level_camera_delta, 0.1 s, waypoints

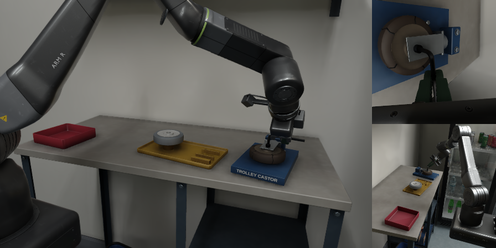R 278 231 684, 33 75 57, 34 -66 67, 6. Base. Camera 324, 0 27 96, 100 -2 0

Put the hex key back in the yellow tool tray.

R500501500544502480501 B500500500
